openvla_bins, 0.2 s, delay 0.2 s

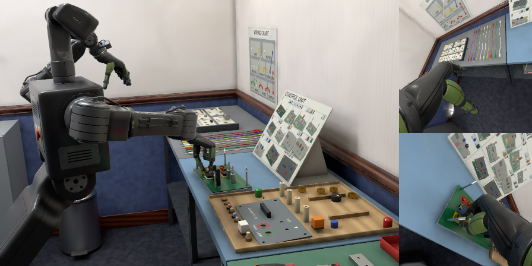R 25 129 1696, 9 100 -1, 98 -9 19, 0, tips 15 36 124, 16 57 125, 7 45 64, -10 42 57, -22 41 52. L -338 -198 1878, 4 97 24, -70 20 -68, 96, tips 15 12 123, 21 -106 124, 4 -106 125, -13 -107 122, -28 -104 102. Base. Camera 579, -5 -97 -25

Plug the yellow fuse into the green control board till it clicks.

128 124 127 128 128 128 0 128 128 128 128 128 128 128 128 128 128 128 128 128 128 127 128 128 128 128 128 128 255 128 128 128 128 128 128 128 128 128 128 128 128 128 128 128 128 128 128
